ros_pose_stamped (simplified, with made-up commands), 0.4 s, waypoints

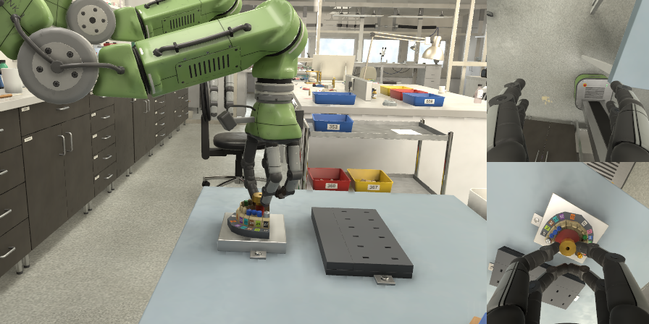R 519 -110 73, 0 0 -100, -37 93 0, 19, tips 18 -17 146, 18 18 146, -18 5 142, -18 -5 142. L 453 332 157, 0 0 -100, 0 -100 0, 126, tips 18 74 147, 18 -74 147, -18 -74 147, -18 74 147. Base. Camera 413 -821 298, 8 97 -24, 100 -8 2
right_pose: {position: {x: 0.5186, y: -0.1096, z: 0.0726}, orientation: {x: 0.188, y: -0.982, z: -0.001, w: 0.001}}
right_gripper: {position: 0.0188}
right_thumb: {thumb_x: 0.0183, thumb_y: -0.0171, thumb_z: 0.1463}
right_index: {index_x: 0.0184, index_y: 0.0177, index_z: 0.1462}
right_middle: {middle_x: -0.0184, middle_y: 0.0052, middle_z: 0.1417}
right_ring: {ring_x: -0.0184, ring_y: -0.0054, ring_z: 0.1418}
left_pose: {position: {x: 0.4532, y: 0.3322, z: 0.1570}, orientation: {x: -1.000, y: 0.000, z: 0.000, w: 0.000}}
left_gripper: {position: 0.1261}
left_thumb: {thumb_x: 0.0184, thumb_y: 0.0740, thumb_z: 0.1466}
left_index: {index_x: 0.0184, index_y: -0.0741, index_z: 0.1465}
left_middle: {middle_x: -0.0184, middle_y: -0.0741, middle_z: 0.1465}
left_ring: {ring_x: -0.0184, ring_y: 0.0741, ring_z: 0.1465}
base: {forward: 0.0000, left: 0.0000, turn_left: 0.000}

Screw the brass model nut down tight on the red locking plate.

right_pose: {position: {x: 0.5171, y: -0.1242, z: 0.0726}, orientation: {x: -0.272, y: -0.962, z: -0.001, w: 0.001}}
right_gripper: {position: 0.0038}
right_thumb: {thumb_x: 0.0185, thumb_y: 0.0032, thumb_z: 0.1368}
right_index: {index_x: 0.0184, index_y: -0.0121, index_z: 0.1312}
right_middle: {middle_x: -0.0184, middle_y: -0.0107, middle_z: 0.1331}
right_ring: {ring_x: -0.0184, ring_y: 0.0107, ring_z: 0.1326}
left_pose: {position: {x: 0.4528, y: 0.3316, z: 0.1574}, orientation: {x: -1.000, y: 0.000, z: 0.000, w: 0.000}}
base: {forward: -0.0002, left: 0.0001, turn_left: 0.000}
